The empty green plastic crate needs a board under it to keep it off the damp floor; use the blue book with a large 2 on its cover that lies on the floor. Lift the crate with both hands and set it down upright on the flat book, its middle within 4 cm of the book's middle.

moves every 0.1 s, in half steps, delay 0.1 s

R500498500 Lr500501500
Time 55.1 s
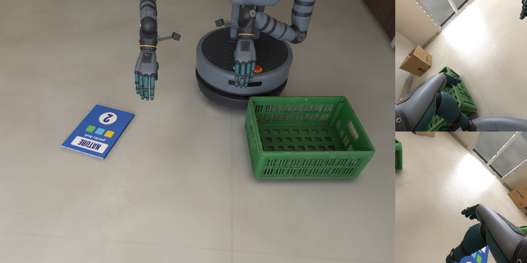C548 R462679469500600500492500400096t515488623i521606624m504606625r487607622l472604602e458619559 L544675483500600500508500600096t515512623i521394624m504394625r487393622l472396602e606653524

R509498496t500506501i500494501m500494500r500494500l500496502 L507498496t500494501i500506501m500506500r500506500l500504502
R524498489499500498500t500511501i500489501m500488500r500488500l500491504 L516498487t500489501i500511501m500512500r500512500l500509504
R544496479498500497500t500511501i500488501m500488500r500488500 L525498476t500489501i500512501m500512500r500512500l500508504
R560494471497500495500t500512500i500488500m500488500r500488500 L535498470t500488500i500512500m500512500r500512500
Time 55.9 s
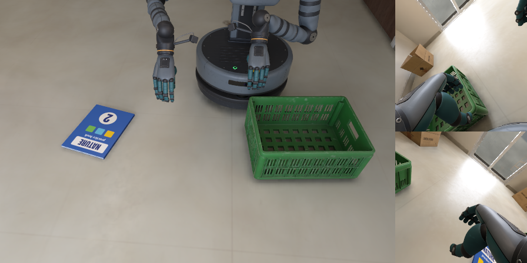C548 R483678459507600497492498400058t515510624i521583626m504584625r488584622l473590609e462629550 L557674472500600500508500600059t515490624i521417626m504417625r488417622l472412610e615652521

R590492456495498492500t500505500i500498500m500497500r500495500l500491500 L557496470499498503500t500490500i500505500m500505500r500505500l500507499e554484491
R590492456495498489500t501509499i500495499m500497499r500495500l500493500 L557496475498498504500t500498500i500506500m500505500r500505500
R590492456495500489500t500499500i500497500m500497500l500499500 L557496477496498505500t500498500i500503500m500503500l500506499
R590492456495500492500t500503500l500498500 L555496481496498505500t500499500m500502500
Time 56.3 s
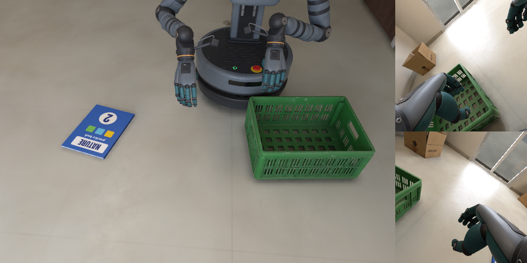C548 R501676450513599494493495400043t515518624i521577625m504577625r488576622l473577609e472640539 L567673466497600499508501600041t515480624i521425626m504425625r488425622l473421610e628648520

R590492456495498492500t500509499i500495500m500497500 L557496485496498505500t501488498i500507499m500504499
R592494457496498491500t502525494i500488497m500494498 L557496489497498507500t500498500i500501500m500501500
R590492459495500492500t500503500i500498500m500498500 L558498494497498507500i500499500
R589492457495500492500t499492502i500504501m500501501 L559498495495496508500
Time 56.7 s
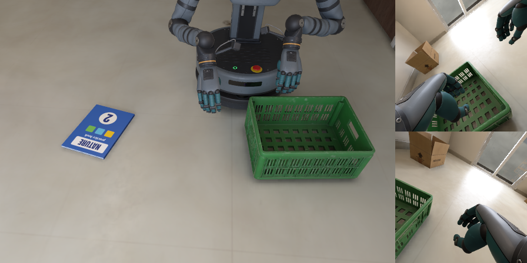C548 R524675438521597491493492401019t516534622i521566624m504570624r488573622l473575609e485647527 L581672462492600496506504600031t516475624i521431625m504429625r488427622l473425609e641642523

R590492456496498491500t499486503 L559496500494496509500m500499500
R590492456496498491500e550498449 L560496504495496510500e567432530
R590492456493500490500i500501500e530486443 L560496509495496510500
R589494457493500490500t500499500e518478436 L560496511493496512500
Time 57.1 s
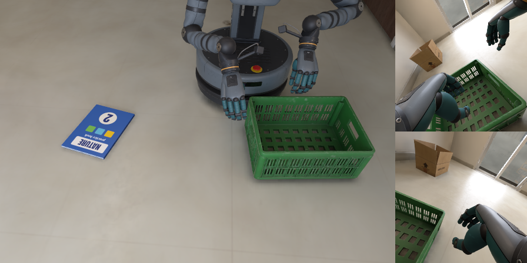C548 R545673428527596489493490401035t515522624i521572626m504573626r488573622l473575609e499648515 L595671462485599492503508600036t515478624i521428625m504428625r488427622l473425609e655629530

R584494460496500491500e518474436 L556498514493496512500e549412528
R576494463497500492500e529476445 L551498517493496512500e538418525
R573494465495500492500e543482460 L546498520494496513500e517440544
R573494465495500492500 L546498523494496513500e498464568
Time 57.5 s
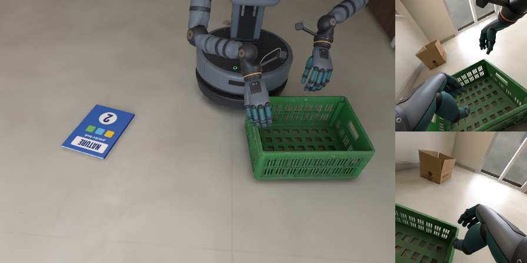C548 R563672419533593486493487401036t515522624i521572626m504573626r488573622l473575609e504643502 L606671465475596487499513599036t515478624i521428625m504427625r488427622l473425609e666610537

R574492464497498492500 L552498526493496512500e486474578
R566494469496498493500e543472463 L548498523495496510500e477488579
R551496476496500493500e525470465 L537498521497496509500e463510576
R541496478e523470469 L531498518495498508500e456524571
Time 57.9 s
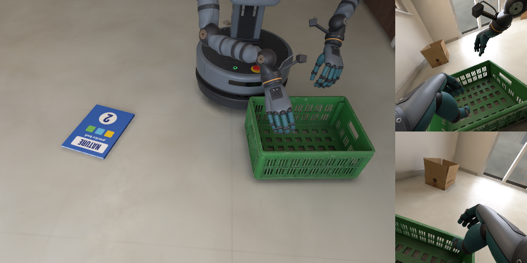C548 R579671411538591483493485401036t515522624i521572626m504573626r488573622l473575609e516638494 L616670470467593483495517598036t515478624i521428625m504427625r488427622l473425609e664604553

R542494480497500495500e525470469 L531500518495498508500e452524562
R542496480497500495500e528468473 L529498519495496508500e454522554
R542496480497500495500e532464472 L529498519494496509500e456520545
R537496483e530466476 L525498520495498508500e462514534
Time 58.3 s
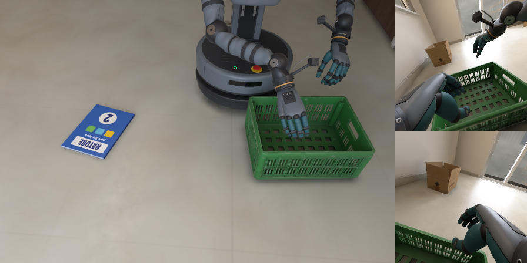C548 R589670406541589482493484402036t515522624i521572626m504573626r488573622l473575609e521631487 L623670473461590478490520598036t515478624i521428625m504427625r488427622l473425609e654609567

R529496486498500497500e527470483 L520498516497500507500e474510522
R518496491e518480488 L512498511498500504500e484506513
hold
hold
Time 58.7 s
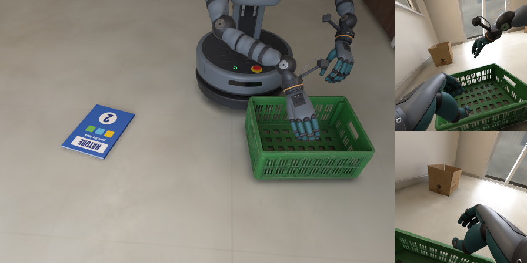C548 R594670403543588481492483402036t515522624i521572626m504573626r488573622l473575609e526625483 L627670476458587476488522597036t515478624i521428625m504427625r488427622l473425609e648611573

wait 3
R498498501
L498498501
hold
hold
L498500501
R498508501e503506501 L498508501e499510498
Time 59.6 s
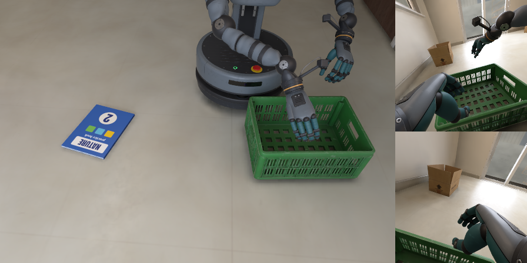C548 R594670403543588481492483402036t515522624i521572626m504573626r488573622l473575609e526625483 L627669476458587476489521597036t515478624i521428625m504427625r488427622l473425609e648611573

R498520501e503520501 L500522500e501524497
R500534500e503534501 L500534500e501536497
R500544500e504540500 L498544501e501544497
R500546500e506542501 L498548501e501546497
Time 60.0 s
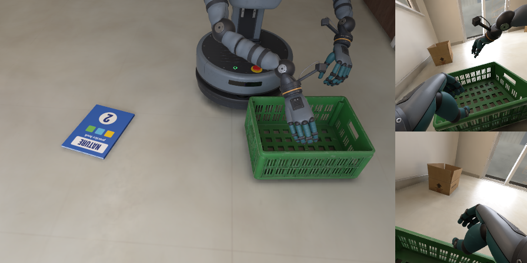C548 R594674403543588481492483402036t515522624i521572626m504573626r488573622l473575609e526629483 L627674476458587476489522597036t515478624i521428625m504427625r488427622l473425609e647616573

R501544502e503542501 L500546500e501544497
R499544503e503542501 L500542500e501544497
R498536501e500538500 L500536500e500540500
R500534500e500536500 L498534501e500538500
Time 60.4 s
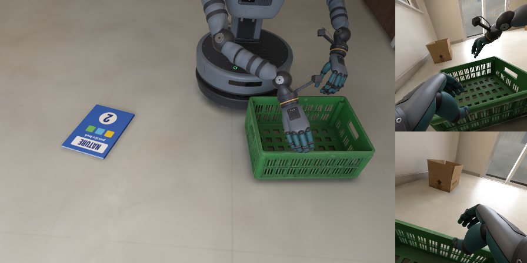C548 R594685403543588481492482402036t515522624i521572626m504573626r488573622l473575609e527639483 L627685476458587476489521597036t515478624i521428625m504427625r488427622l473425609e647626573

R500536500e502538499 L498538501e502538499
R500538500e502540499 L500540500e502540499
R500538500e500540500 L500538500e500540500
R498536501e500540500 L500536500e500540500
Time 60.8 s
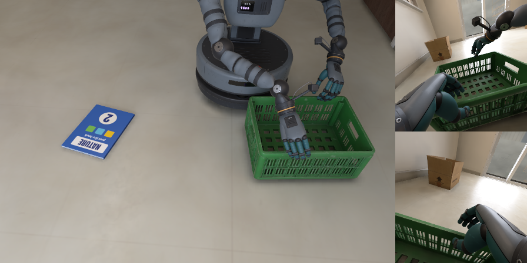C548 R594694403543588481492483402036t515522624i521572626m504573626r488573622l473575609e527647483 L627694476458587476489521597036t515478624i521428625m504427625r488427622l473425609e647634573

R498532501e499538498 L501532502e501536502
R498520501e496532498 L500520500e501528502
R500506500e499516498 L498506501
hold
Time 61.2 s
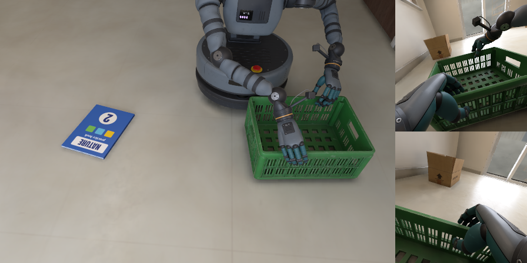C548 R594700403543588481492483402036t515522624i521572626m504573626r488573622l473575609e526656483 L627700476458587476489522597036t515478624i521428625m504427625r488427622l473425609e647642573

hold
hold
hold
Rt500504500i500495500m500495500r500496500l500496500 Lt500496500i500504500m500504500r500504500l500503500
Rt500505500i500494500m500494500r500495500l500495500 L500500500t500495500i500505500m500505500r500505500l500504500
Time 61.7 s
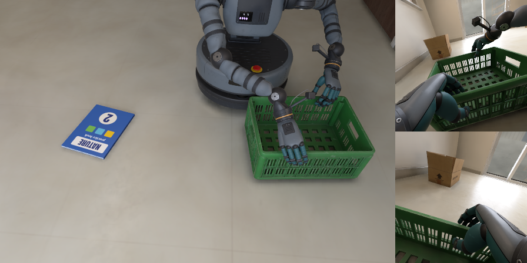C548 R594701403543588481492483402036t515522624i521572626m504573626r488573622l473575609e526656483 L627701476458587476489521597036t515478624i521428625m504427625r488427622l473425609e647642573

Rt500505500i500494500m500494500r500495500l500495500 Lt500495500i500505500m500505500r500505500l500504500
Rt500505500i500494500m500494500r500495500l500495500 Lt500495500i500506500m500505500r500505500l500505500
Rt500504500i500494500m500494500r500495500l500495500 Lt500496500i500505500m500505500r500505500l500505500
Rt500504500i500494500m500494500r500495500l500495500 Lt500496500i500506500m500505500r500505500l500505500
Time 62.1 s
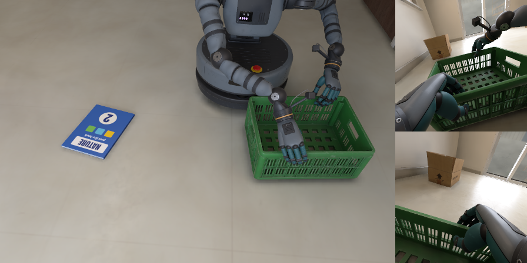C548 R594701403543588481492483402024t515527624i521566626m504566626r488567622l472570609e526656483 L627701476458587476489521597025t515473624i521434626m504433625r488433622l473430609e647642573

Rt500504500i500493500m500494500r500495500l500495500 Lt500496500i500506500m500505500r500505500l500505500
Rt500504500i500493500m500494500r500495500l500495500 Lt500496500i500506500m500505500r500505500l500505500
Rt500505500i500493500m500494500r500495500l500495500 Lt500496500i500506500m500505500r500505500l500505500
Rt499505500i500493499m500494499r500494500l500495500 Lt500496500i500506500m500505500r500505500l500505500
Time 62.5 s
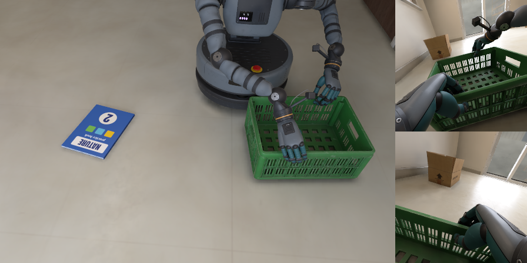C548 R594701403543588481492483402011t516532624i521558626m504558626r488561622l472563609e526656483 L627701476458587476489521597013t515468624i521441626m504439625r488439622l473436609e647642573

Rt500502499i500496499r500494500l500494500 Lt499495500i500501500m500505500r500505500l500505500
Rt501517494i499489496m500495497r500491500l500491500 Lt499500500i500500499m500505500r500501500l500502500
Rt504531486i498483492m501492496 Lt501489496i499508497m500502498r500502499
Rt505540479i498478489m501490494r501494497l501497499 Lt503474489i499516494m500505497r500504498l500502499
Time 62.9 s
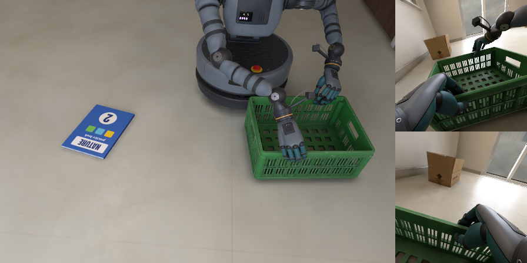C548 R594701403543588481492482402007t515533625i521555626m504555626r487556622l472558609e526656483 L627701476458587476489522597008t515466625i521444626m504444626r487443622l473441610e647642573

Rr501492496l503495498 Lt505461480i498522491m501509495r501506498l500503499
Rt506540479m500490495 Lt505461479i499522490m501510495
R500496500t505539479r501493497l502496499 L500498500i497522489
R500490500t505539480r502493497 L500490500i497522489
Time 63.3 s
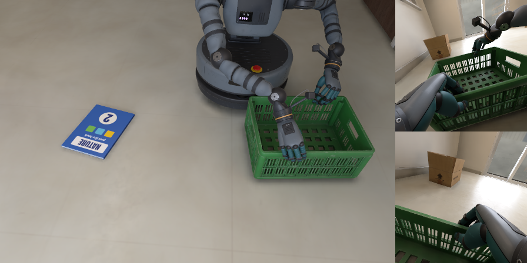C548 R594701403543588481493482402004t515534624i521553626m504554625r487554623l472556610e526656483 L627701476458587476489521597004t516464624i522446626m505445625r488444622l473441609e648642573

R500478500r502492497e492490491 L500478500m500510495l501503499e488504508
R500456500e484480482 L499458498498500501500r500506497e480506513
R500442500e481474479 L500446500e481504515
R501438502e483470478 L501438502e483502514
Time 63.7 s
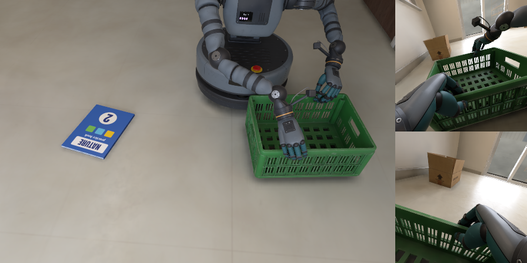C548 R594698403543588481493483402004t515534624i521553625m504553625r487554623l471556610e524654481 L627698476458587476489521597004t515464624i521446626m505445625r488444622l473441609e646643575

R499442503e487468480 L500444500e488504510
R498456501e492474484 L500460500e489504505
R498474501e496482491 L500474500e495506503
R500486500
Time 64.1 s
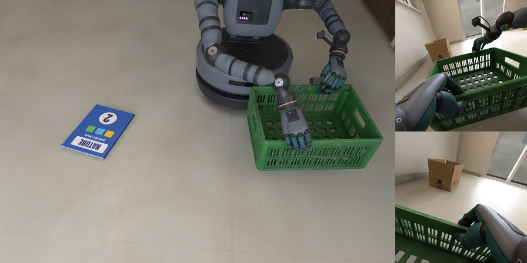C548 R594686404543588481493482402004t515534624i521553625m504553625r487554623l471556610e520648477 L627686476457587476490522597004t515464624i521446626m505445625r487444621l473442609e642643577

Rm501491496r501491496l503496498
hold
hold
hold
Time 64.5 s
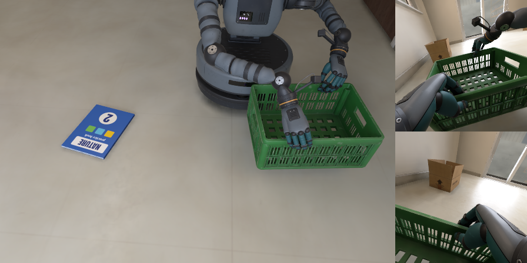C548 R594684403543588481493483402004t515534624i521553625m504553626r487553623l472556610e520647476 L627685476457587476490522597004t515464624i521446626m505445625r487444621l473442609e642644577

R486496500500504500500e491494497 L492496495500500500500e498514497
R472496497500506500500r502490495l502497499e476488492 L485496491500502500500e496522491
R456496495500510500500e465486490 L474496486500506500500e496532483
R441496493500512500500e456494495 L466496481500508500500e495544474
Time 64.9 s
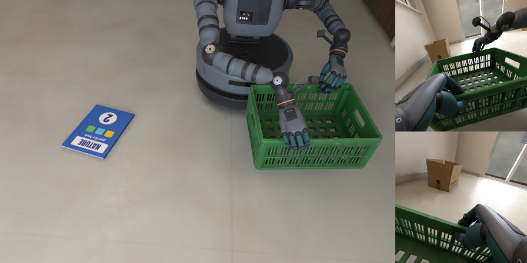C548 R591684403543588481492483402004t515534624i521553625m504553626r486553623l472556610e517646475 L625685475457587477491521597004t515465624i521446626m505445625r487444621l473441609e642646576

R425496494500514500500e446504501 L458496475500510500500e492554465
R415496493500516500500e442506506 L450496470498512501500e498550456
R406496494500518500500e437504510 L444496469498514501500e513538451
R400496496500520500500e435504514 L442496469500516500500e521530444
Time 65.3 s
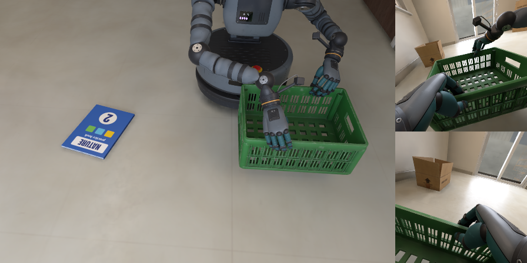C548 R578684402541588477484482403004t515534624i521553625m504553626r486553623l472556610e504646475 L617685471455587480498521598004t515465624i521446626m505445625r487444621l473441609e641656568

R397496500500520500500e434504519 L439494468499516498500
R396496501500520500500e436502522 L437494469497516499500
R396496505503520501500e440500525 L437496472498516501500
R397496507501520502500i498480490r503489495l501497499e442498528 L437496472501516502500
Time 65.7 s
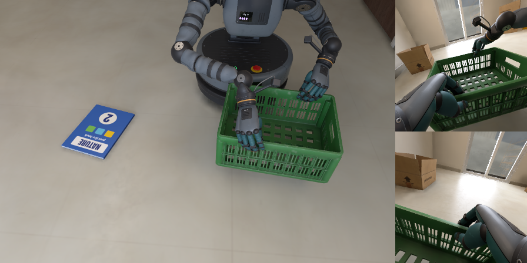C548 R552684401538588471469482406004t515534624i521553625m504553626r486553623l472556610e488647480 L602684463453587487513522597004t515465624i521446626m505445625r487444621l473441609e645663555

R398498511500520500500e441496531 L435496473500516500500
R399496513500522500500e443494534 L433496474498516501500t507461479i498522489m500509496r501505498l500502500
R398496516500522500500e447494536 L434494476498516501500
R400496519500520500500e450492540 L433494477498516501500
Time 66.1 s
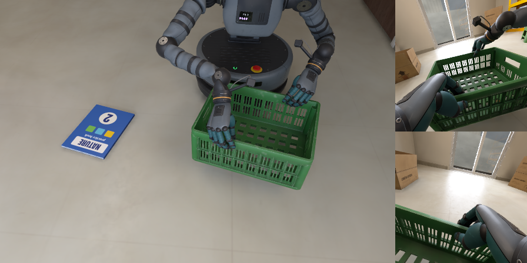C548 R532684402534588467458483411004t516534624i522553626m504553626r487553623l472556610e475646487 L589685458452587493525522594004t515465624i521446626m505445625r487444621l473441609e645669540

R400496522500520500500e451490541 L431496478498518501500
R399496525500520500500e453486542 L432494480498518501500
R401498528501522502500e457486544 L430494481500518500500
R403496530500522500500e460482545 L430494483500518500500
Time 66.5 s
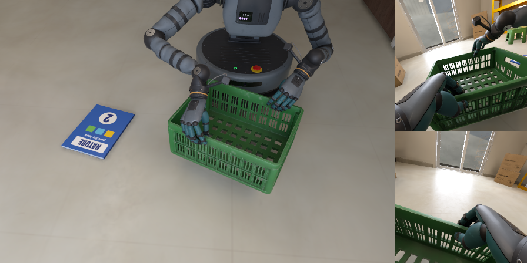C548 R506684407528588462444482419004t516534624i522553626m504553626r487553623l472556610e463644498 L572685453451587501540522589004t515465624i522446626m504445625r487444621l473441609e640674525

R403496534500520500500 L429496486499516503500
R402496537502520499500 L428496487499516503500
R406496539500522500500 L427494490498518501500
R408496543501522502500 L427494490498518501500
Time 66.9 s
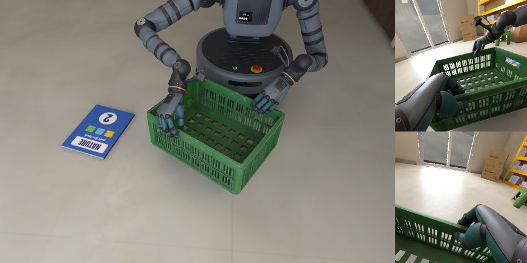C548 R484684415522588458433483428004t516534624i522553626m504553626r487553623l472556610e454639509 L556685450452587508553522582004t515465624i522446626m504445625r487444621l473441609e631677512

R410496544500522500500e474466545 L428496492499516503500i498523489l501503499
R409496547500522500500t504539480i497480491m501492496r502488494l501496499e475460547 L426496496499516503500
R411496550500520500500 L424496497500518500500
R412496552500520500500 L425494498500518500500
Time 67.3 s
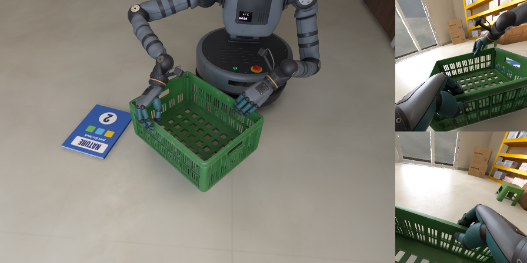C548 R463684424515588455422483439004t516534624i522553626m504553626r487553623l472556610e448632521 L539684449453587515564522573004t515465624i520446626m504445625r487444621l473442609e620677501

R414496555500522500500 L423494502498516501500e465478449
R415496557501522502500 L422496505498516501500e475468443
R418498560502520499500 L425496506499516503500e470466446
R419498562502522499500 L423494507501516502500e460466450
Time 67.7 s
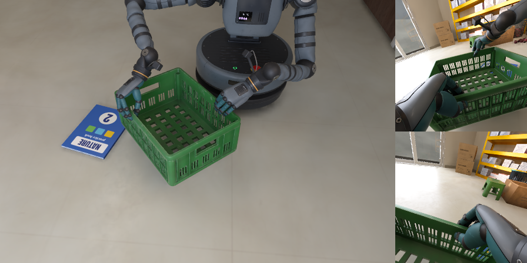C548 R443684436508588453415482451004t516534624i522553626m505553626r488553623l472556610e445623532 L522684450457588521575522563004t515465624i520447626m504445625r487444621l473442609e611672490

R420496564500522500500r502488493l502496498 L423494509500516500500e446470461
R421496565500522500500 L422496512498516501500
R423500569501522502500 L423502517499516503500
R427508568501520502500r501489494l502497499 L425508517499516503500e441470479
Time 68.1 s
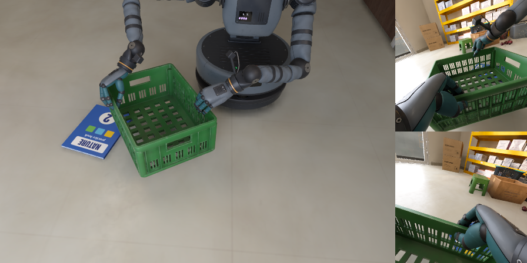C548 R425684450502588453408483464004t516534624i522553626m505553626r488553623l472556609e444614541 L505684452460587528583522552004t515465624i520447626m504445625r487444621l473442609e600666482

R434514564499518503500 L430516517498516504500e449464476
R444518557499518503500 L439524516498512504500e452468481
R457526547499514503500 L452534514499508506500e459480491
R470532534500510504500 L466538510499506506500e467486497
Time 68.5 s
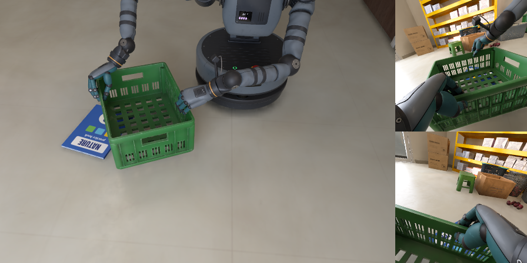C548 R410687464495588452405481476004t516534624i522553626m505554626r488554623l473556609e445610546 L489689456463587533589523540004t515465624i520447626m504445625r487444621l473442609e588659478

R484532520500508504500 L482540505498502504500e478494502
R495528508500504504500 L494534499498498504500e489500502
R499522503 L500526500e492504503
R501518502 L502516499499498503500e496502500
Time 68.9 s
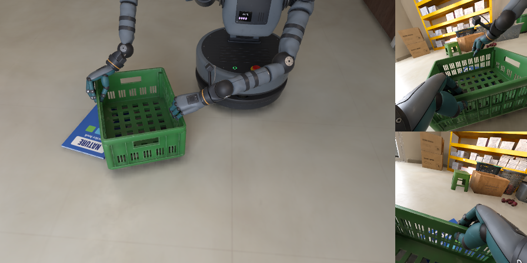C548 R406695469491587452404479480004t516534624i522553626m505554626r488553622l473556609e445612544 L484698457461586533589526537004t515465624i520447626m504445625r487444621l473442609e584657478

L500506500m500508496r501504499l500502499
hold
R501502502500502500500
hold
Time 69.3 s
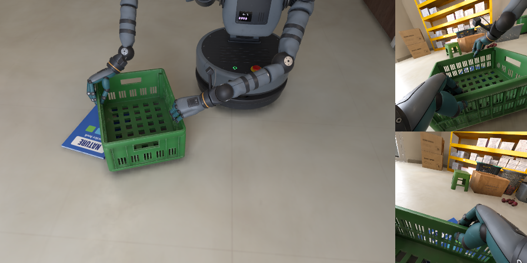C548 R406697469490587452405478480004t516534624i522553626m505554626r488553622l473556609e445614543 L484700457460586533589527537004t515465624i520446626m503445625r488444622l472441609e584657478

Rt505538480r501489494l500497499
R503504501t503530487i498485493m500494497r501492496l500498499 L501504502499500498500t505470487i500518492m501506497l501502500
Rt501511497i499495498m500498499r500497499l500499500 L501502502t502489497i500506498m500502499r500501499l500501500
R503500501t500499500i500501500m500501500r500501500l500501500 L501500502t500501500i500499500m500499500r500499500l500499500
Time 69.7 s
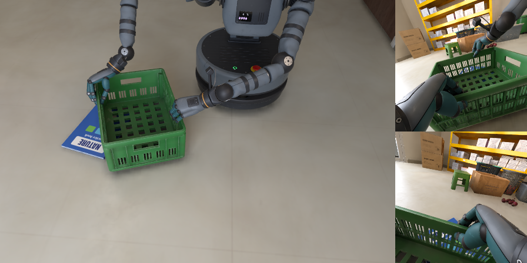C548 R406697469490587452405478480004t516534624i522553626m505554626r488553622l473556609e445614543 L484700457460586533589527536004t515465624i519446626m503445625r488444622l472441609e583657478

Rt500499500i500501500m500501500r500501500l500501500 L503500501t500501500i501499500m500499500r500498500l500498500e502492492
R501498502500502500500t500498500i500501500m500502500r501502500l500502500 L503498501t500501500i500498500m500498500r500498500l500497500e502488489
R501496502t500498500i500502500m500502500r501502500l500502500 L500496500t500502500i500498500m500498500r500497500l500497500e502490492
R501494502t500495500i500507500m500507500r500507499l500504500 L500492500t501505499i500494499m500494499r500495500l500495500e502492492
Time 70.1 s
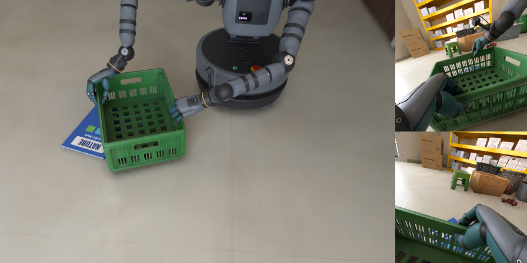C548 R406697469490587452404478480009t516532625i522556626m505556626r488556623l473558609e445614543 L484700457461586533589527536009t514467625i520444626m503443626r488442622l472439609e584656477

Rt500491499i500513498m500511499r500513499l501508500 L500480500t501510500i501488499m500490500r500491500l500492500e506484487
R498496501t499488500i499519498m499514499r500517498l500517499 L501468502t500512500i501485499m501487500r500488500l500490500e510474479
R492498498507502500500t499493500i499512499r500511499l500513500 L503452501t500508500i501489500m501490500r500490500l500491500e515462471
R484498494514502500500i499505500 L502438499e513458472
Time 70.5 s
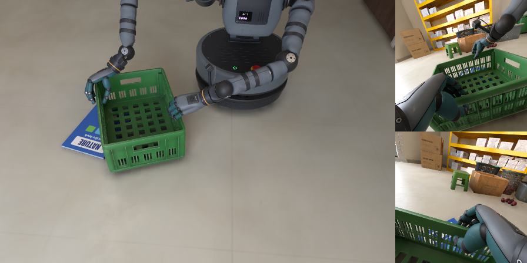C548 R406696469490587452404478481028t516524624i522568625m505566625r488568622l473567610e445614543 L484696457461586532589527537028t515475624i520433625m503433625r488433622l472431609e586652473

R478500492512502507500 L500430500e511460476
R473502496505506516500t500501500r499500501l499500500 L501430502e510462479
R466504498504508521500 L501440502
R454502499504508524500 L501456502
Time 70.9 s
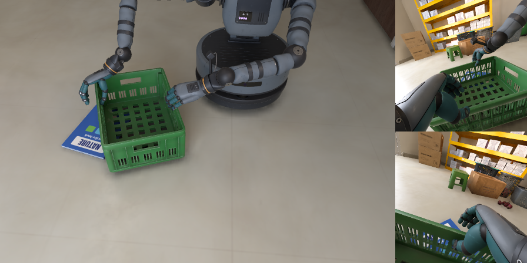C548 R401697468484590459405475481040t515517625i521573625m504572625r488573621l473575609e444616541 L484682457461586532589527537037t515479624i521428625m504428625r488427622l472426609e589643468

R442502502502506518500t499507499 L500476500
R434500505t499508499
R429498505 L501498502
R431496504t498508499
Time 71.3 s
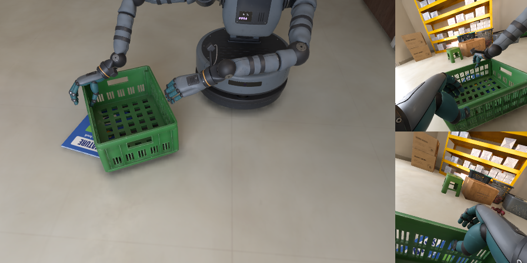C548 R389698468473588462408465484040t516518625i521573625m504572625r487573622l472575609e444621537 L484676457461586532589527537037t515479624i521428625m504428625r488427622l472426609e589640466

R432496506t498508499
R434494505
R437496502t499507499
R443496504
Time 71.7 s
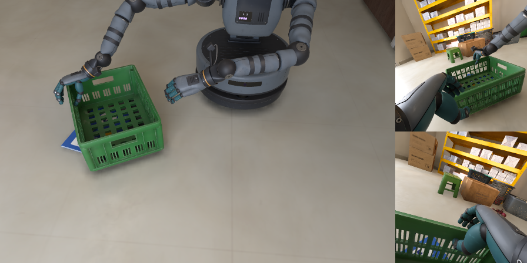C548 R374698469473588462408465484037t515521624i521573625m504572625r487573622l472575609e445626533 L485676457461586533589527537037t515479624i521428625m504428625r488427622l472426609e589640466

R451496505
R461498506
R473500506
R481496503
